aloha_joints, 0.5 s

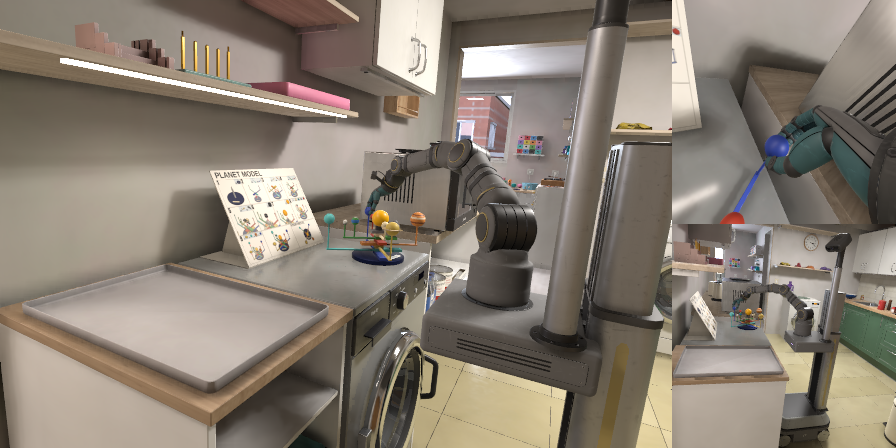R joints 60 51 28 56 -16 36 22, 553 -419 128, 28 19 -94, 58 -82 1, 23, tips 13 21 104, 17 58 106, 3 55 105. Torso joints 524. Base. Camera -14 936 348, 45 -87 -18, -88 -47 5
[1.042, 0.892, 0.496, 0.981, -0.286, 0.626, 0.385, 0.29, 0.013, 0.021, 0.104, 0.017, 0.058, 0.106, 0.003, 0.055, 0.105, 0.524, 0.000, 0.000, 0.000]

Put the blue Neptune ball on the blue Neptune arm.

[1.041, 0.893, 0.496, 0.980, -0.286, 0.626, 0.385, 0.34, 0.013, 0.018, 0.104, 0.018, 0.060, 0.105, 0.003, 0.058, 0.105, 0.524, 0.000, 0.000, 0.000]
